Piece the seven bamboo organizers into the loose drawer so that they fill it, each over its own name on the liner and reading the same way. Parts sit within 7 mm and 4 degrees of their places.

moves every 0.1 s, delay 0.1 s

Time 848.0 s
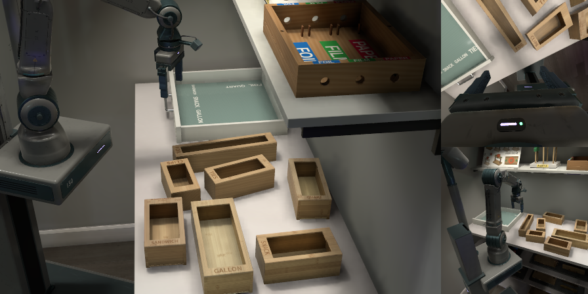C531 R465696654499600500469500405110e384606637

hold
B497500504
B489500514
B478499529
B468499544
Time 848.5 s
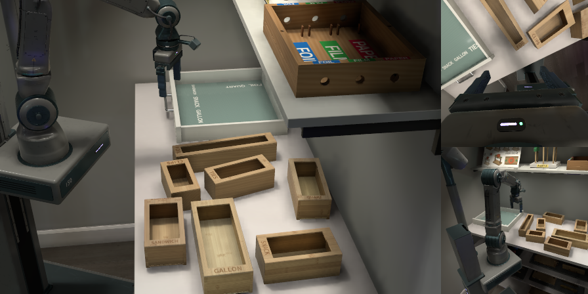C531 R462696657499600500472500404110e383606638

R498499502 B459498555
B451497564
B446496571
B444496573
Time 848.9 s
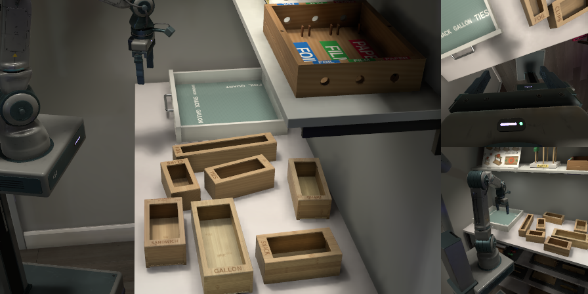C531 R438696680499600500489500401110e366606647

R499500500 B444496572
B445496570
B449497566
B455497558
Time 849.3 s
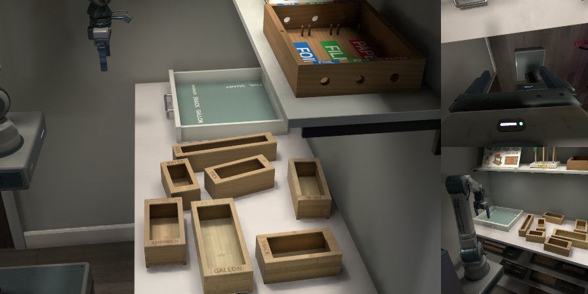C531 R402696703499600499511500401110e340606654

B463498548
R502500499 B472498536
R502500499 B482499521
B493499508
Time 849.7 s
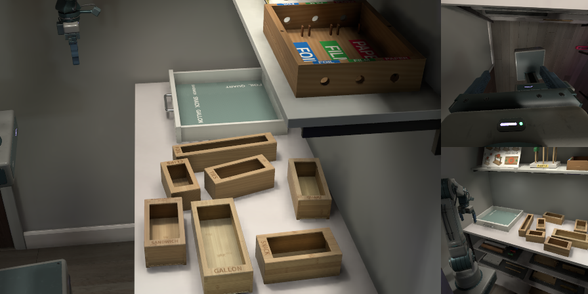C531 R378696712500600499525499403110e321606655

R503501499 B505499499
B517499496
B529499496
B539499496
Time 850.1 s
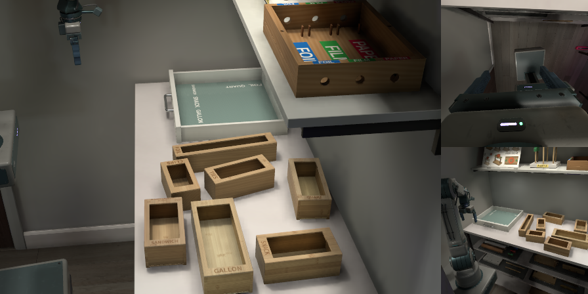C531 R383696712500600500523500403110e322606656

B548500495
B555500492
B560499489
B564499485
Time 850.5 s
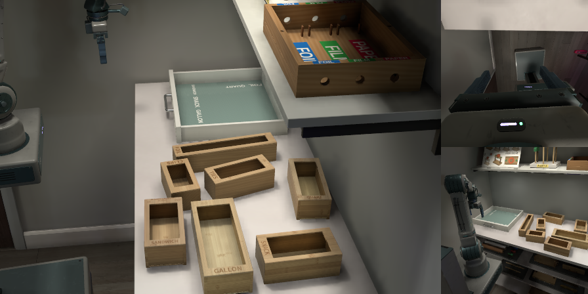C531 R406696715499600500521500402110e341606660

B566499486
B566499487
B563499486
B558499488
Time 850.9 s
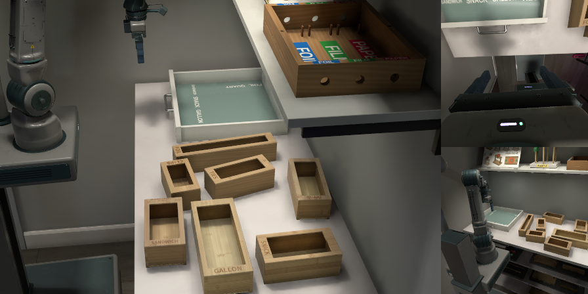C531 R437696716499600499516500401110e370606664

B552500489
B544500491
B534500493
B523500494
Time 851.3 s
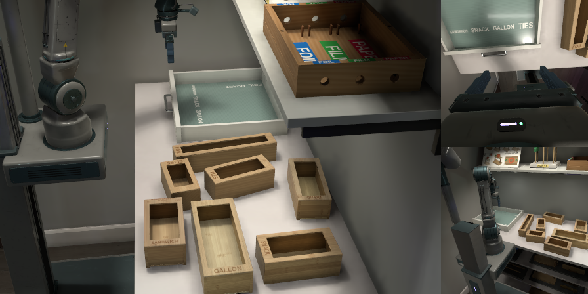C531 R461696716499600500513500401110e393606667

B511500497
hold
hold
hold
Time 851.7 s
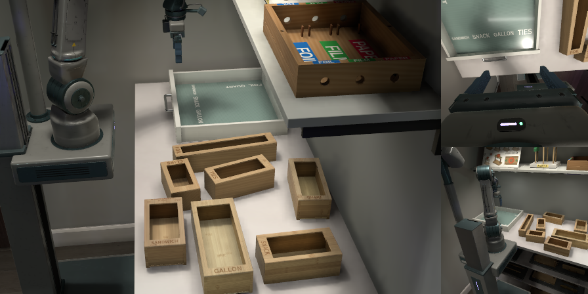C531 R465696717499600500513500401110e400606667

hold
hold
hold
hold
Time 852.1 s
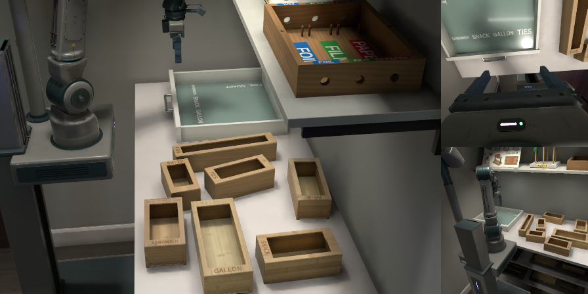C531 R465696716499600500513500401110e399606667

hold
hold
R500500499500500500460
R503501495500500500460
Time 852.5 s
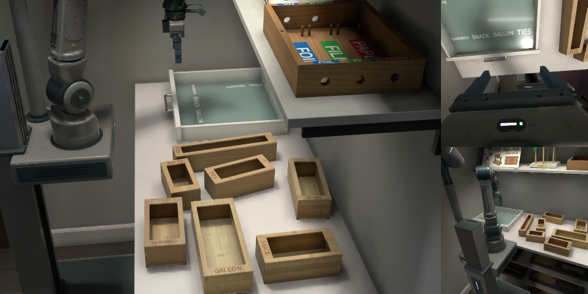C531 R465696716499600500512500401110e400606667

R506502487500500499460
R513505473500500498460
R520509461501500497467
R524512453501500496500
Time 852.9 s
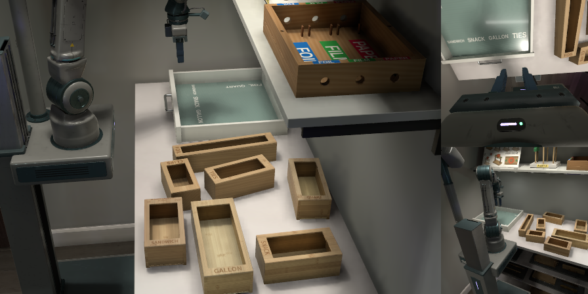C531 R469698708501600500512500401030e399605666

R525512451500500496500
R525512452500500496500
R525513452500499496500
R525513451500499496500
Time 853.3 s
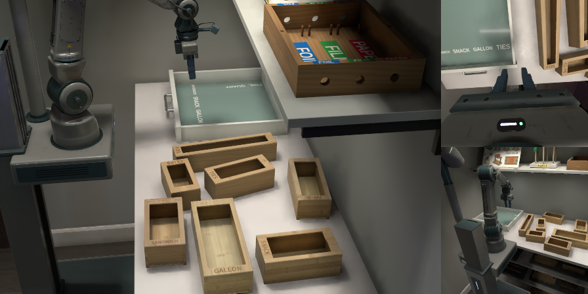C531 R480703687507600501513500401030e400605663

R524513451500500496500
R524513452500500496500
R525513452500500496500
R525513451500500497500
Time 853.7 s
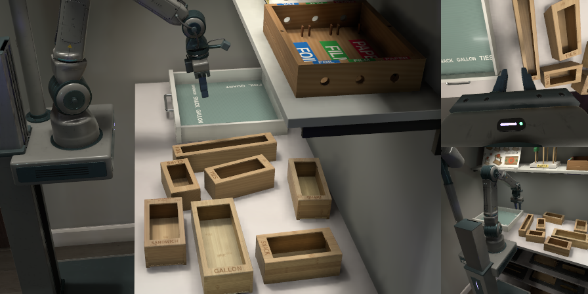C531 R490709666512599502514500401030e406606662

R525513451500500497500
R525512451500500496500
R524512452500500496500
R524512452500500496500
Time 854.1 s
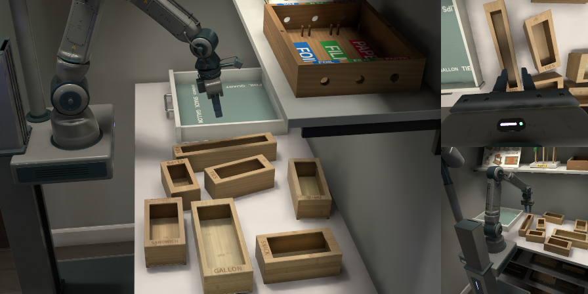C531 R501715645517599502514500401030e417609660

R525513452500500496500
R524513452500500496500
R524513452501500496500
R524512451501500496500
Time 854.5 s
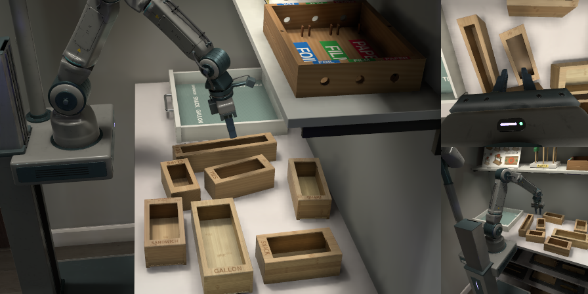C531 R512720624522597503514500401030e429614654

R525512451500499496500e527519477
R524513452500500496500e526521476
R524513452500500496500e524522473
R524512452500500496500
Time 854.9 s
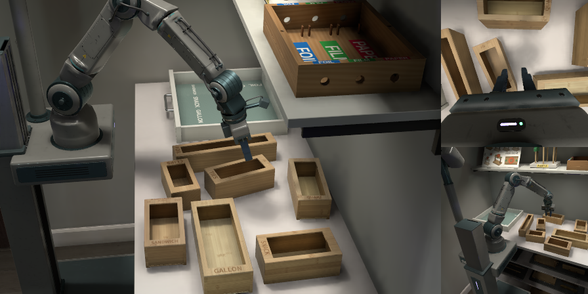C531 R522726603527596504514500401030e441623643

R525512452500500496500
R524513452501500496500
R524513452501500496500
R524512452500500496500
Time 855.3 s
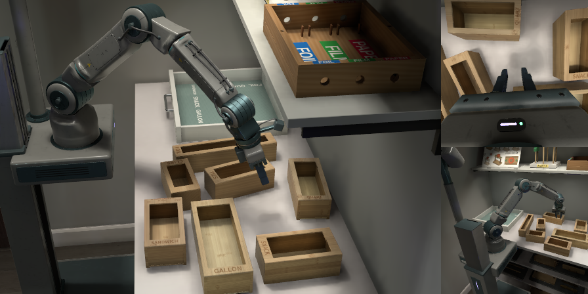C531 R533732582532594506515501401030e451634629

R525512452500500496500
R525512452500500495500
R524512452500500496500
R522510457500500496500
